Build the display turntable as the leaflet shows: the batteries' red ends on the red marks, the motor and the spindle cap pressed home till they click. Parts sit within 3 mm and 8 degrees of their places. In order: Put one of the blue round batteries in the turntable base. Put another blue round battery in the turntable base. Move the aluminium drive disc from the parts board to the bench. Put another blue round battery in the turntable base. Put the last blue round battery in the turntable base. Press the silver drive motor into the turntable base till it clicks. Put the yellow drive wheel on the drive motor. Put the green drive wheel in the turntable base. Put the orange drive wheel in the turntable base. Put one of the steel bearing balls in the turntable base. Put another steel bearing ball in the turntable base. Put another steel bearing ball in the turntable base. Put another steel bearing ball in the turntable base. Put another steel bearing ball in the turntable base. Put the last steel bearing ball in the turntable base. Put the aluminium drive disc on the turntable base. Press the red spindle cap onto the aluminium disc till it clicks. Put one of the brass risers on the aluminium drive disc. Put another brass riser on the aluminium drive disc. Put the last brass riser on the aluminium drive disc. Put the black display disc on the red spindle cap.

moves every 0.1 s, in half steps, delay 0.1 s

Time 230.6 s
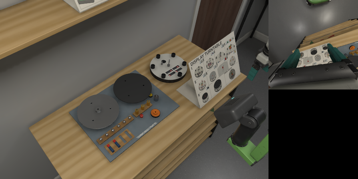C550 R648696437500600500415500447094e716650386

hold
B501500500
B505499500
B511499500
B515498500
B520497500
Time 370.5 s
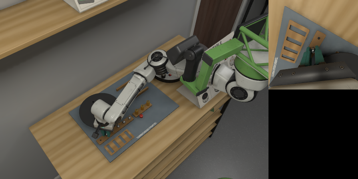C550 R466769399500600500402500519017e532684446

R540466574e544470569
R548480590e556480577
R549488592e562484573
R548492593e562484566
R551494593e562484560
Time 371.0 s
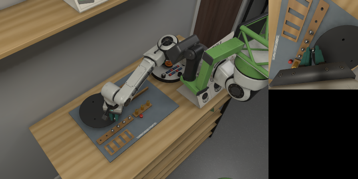C550 R477763420500600500402500519017e544676463

R551492593e563482556
R551492593e568486553
R548492593e567486547
R548494593e567482541
R551494593e569484538
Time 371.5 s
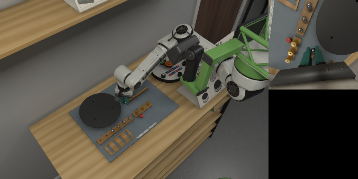C550 R491761446500600500402500519017e563672478

R550490594e568486534
R548494593e564488529
R548492593e564488526
R549490592e564488523
R551494593
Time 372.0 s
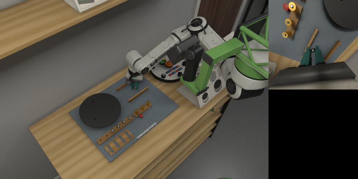C550 R505759471500600500402500519017e581668487

R548492593e555488514
R548492593e552490512
R548492593e549490509
R549492592e548496508
R549494592e542498506
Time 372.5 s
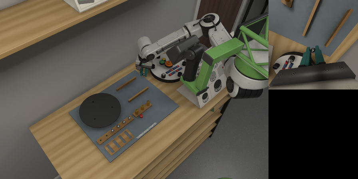C550 R518757496500600500402500519017e597666490

R548494593e539498503
R548498593e529502503
R546502586e522506502
R533514561
R519522536
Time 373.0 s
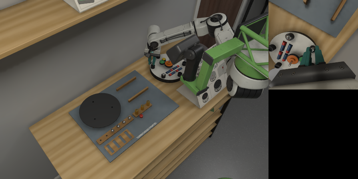C550 R531757520500600500402500519017e606666491

R507514516503500500500
hold
hold
hold
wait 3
R500510500
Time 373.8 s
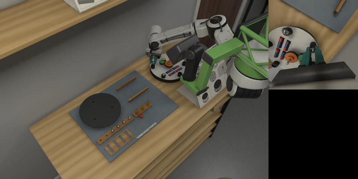C550 R533760523500600501402500519017e606669491

R500520500
R501520498
R500514500
R502512501
R500510500
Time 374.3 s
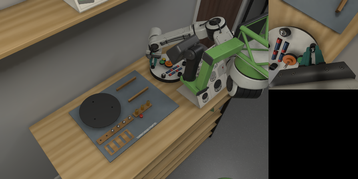C550 R533764523500600501402500519017e606671491

hold
R500500500
hold
hold
R501500498499500502512
hold
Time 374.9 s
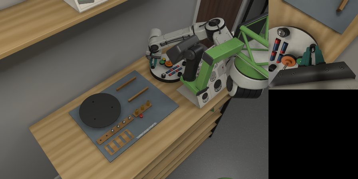C550 R533765523500600501402500519017e605672491

R500498500500500500500
hold
hold
R500500500
hold
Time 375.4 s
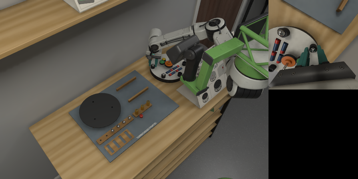C550 R533765523500600500402500519029e606673491

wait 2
R498476493
R493454484e503464503
R478456454500498500500
R461474422500496500503
R453490405
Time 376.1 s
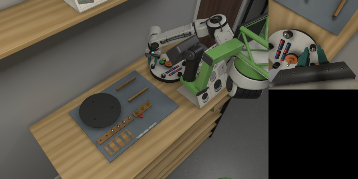C550 R531758518500600500402499519029e606667491

R454500404500498500500e467490496
R453504403498496499500
R453504403
R452504404500498500500
R452504404499496502500e451506491
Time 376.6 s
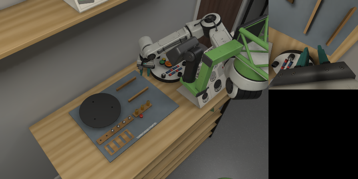C550 R518758493500600500401500516032e597666490

R452504404e445504489
R453504403500498500500e440508485
R453506403500496500500e435512481
R453504403e434510477
R452502404500498500500e432510473
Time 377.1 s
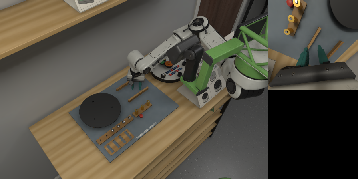C550 R504759467500600500401500513032e581668487

R453504403500498500500e431514467
R454504404500496500500e431512465
R453504405e432514460
R453506403500498500500e433520456
R452502404499496502500e429512450
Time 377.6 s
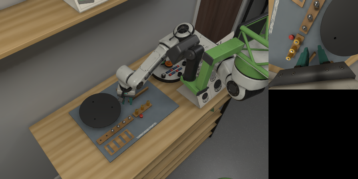C550 R491761441500600500401500510032e562672478

R453504403e432512445
R453502405500498500500e434516441
R453506405500498500500e438516437
R459518410500496500500e442522435
R468518435e459518449
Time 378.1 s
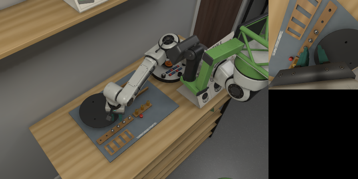C550 R478762415501600500400501508032e544676462

R482524462e477518468
R491516485
hold
R500500500
hold
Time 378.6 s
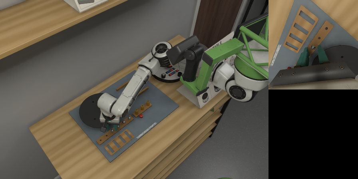C550 R473766405500600500400500507032e537679454

hold
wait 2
R500510500
R500522500
R501528498
R501524498
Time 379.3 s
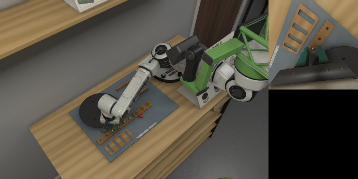C550 R473770405500600500400500507032e537681454

R500514500
hold
hold
R501500498500498500468
hold
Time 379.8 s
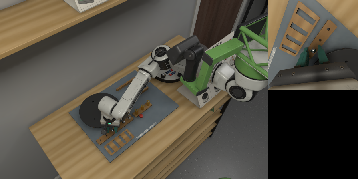C550 R473772405500600500400500506032e537683453

R500498500500500500500
R500498500
hold
hold
hold
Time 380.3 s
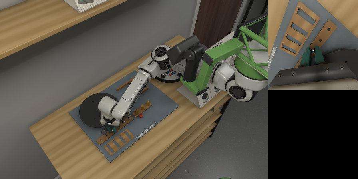C550 R473772405500600500400500506017e537683453

hold
R505474504500502500500e502480510
R513450513498504499500e511466522
R535442533498504499500e532460546
R556450555498506499500e551462564
R571470571497506497500e567472573
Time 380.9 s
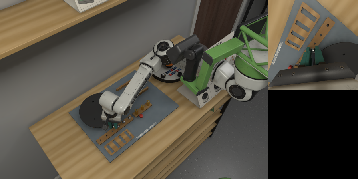C550 R477764408500600500400500508017e541677459

R576484575498504496500e574478570
R578492576500504497500e576484565
R578494576500506497500e580484560
R576490577498506499500e584478555
R578494576497504497500e591480550
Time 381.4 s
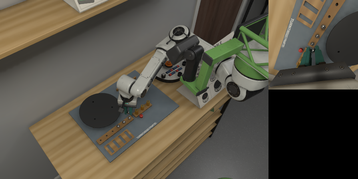C550 R497759428501600498401502513017e561671477

R578494579498504496500e590482545
R576492577500506497500e592484539
R578496576500506497500e593482532
R578494576498506499500e595476526
R578494576498506499500e593476519
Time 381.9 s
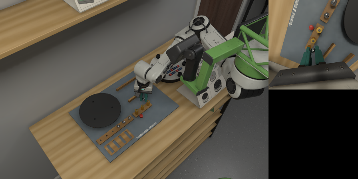C550 R518757449503600497402503518017e586666488

R576492577500504497500
R576492577500504497500
R578494576498506499500e588480502
R578492576498506499500e585476497
R578492576500504497500e580478493
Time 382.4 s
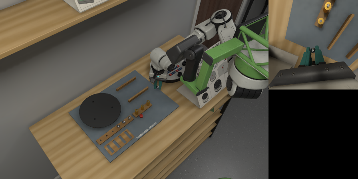C550 R539756469504600495403505523017e612660491

R576494577500504497500e573480490
R576494577500506497500e567482487
R576492577498506499500e567482485
R576494575498504499500
R576502575500504497500
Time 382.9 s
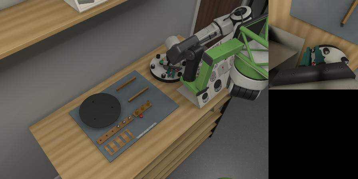C550 R560754490505600494404507527017e633655488

R570512570500506497500
R549524548498506499500e522514495
R527532524498504499500e504518501
R508522509
R502508501
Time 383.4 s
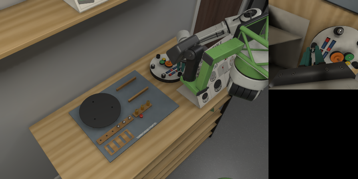C550 R575759505506599492405509531017e642657485

hold
hold
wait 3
R500508500
R500518500
R500520500
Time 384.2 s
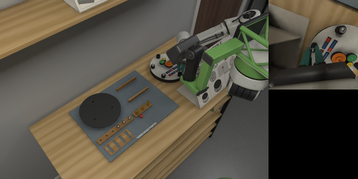C550 R576761505507599492406509532017e642658486

R499514502
R500510500
R498510499
hold
hold
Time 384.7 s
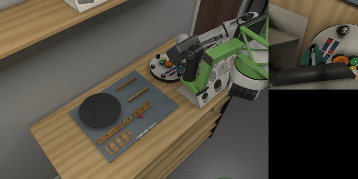C550 R575765505507599492406509532017e642662486

hold
R502498501500500500512
hold
hold
hold
hold
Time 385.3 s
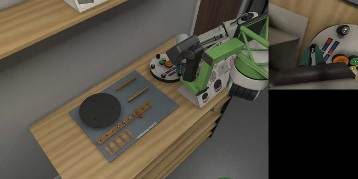C550 R575765505507599492406509532022e642662486

hold
hold
hold
R495476493500498500500
R487454484502496501500e497464497
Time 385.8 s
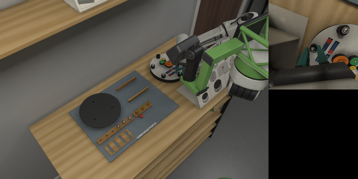C550 R575764505507599492405509531029e642662486

R462458461502496501500e486468501
R437476438502496501503e464486509
R427490425502494501500e447498514
R425498424502494501500
R424504423500494503500
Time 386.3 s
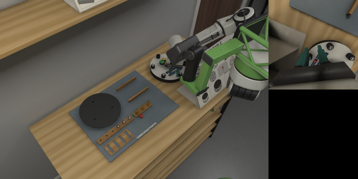C550 R561757491506600494404507527032e635656488

R424504423500494503500e430518513
R424504423502494501500e426514512
R424504423502494501500e418520508
R424504423500494503500e419522504
R424504423500494503500e418522500
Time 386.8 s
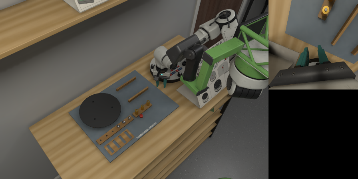C550 R540758470505600496403505522032e615661491

R425504424502496501500e410524494
R424504423502496501500e408522490
R424504423500494503500e409522485
R425502424502494504500e407518478
R425502424503494503500e407520471
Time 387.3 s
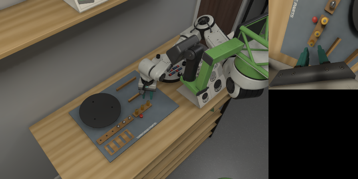C550 R520759450503600497402504517032e591667489

R424504423502494501500e407516466
R424504423500494503500e409518460
R425504424500494503500e411518454
R422502424500494503500e415516449
R424506423502494501500e417518443
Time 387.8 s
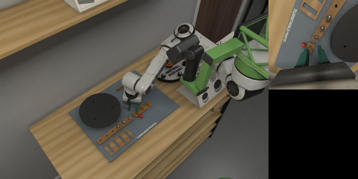C550 R499761429502600498401502511032e565672479

R427508425503496503500e420516437
R431514429502496504500e430520438
R449522448500494503500e451520452
R471526472e473518470
R489518488502498501500e490514487
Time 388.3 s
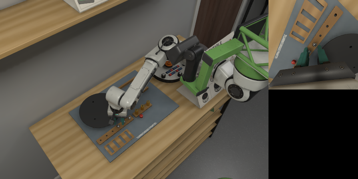C550 R482765412501600500400501507032e545677464

hold
hold
hold
hold
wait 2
R499512502
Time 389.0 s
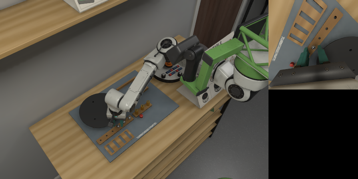C550 R481766411500600500400500506032e544679462

R499524502
R500528500
R501524498
R500514500
hold
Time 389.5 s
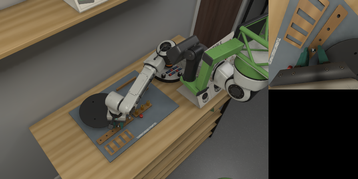C550 R480772412500600501400500506032e544682461

hold
R501500498500500500468
hold
hold
hold
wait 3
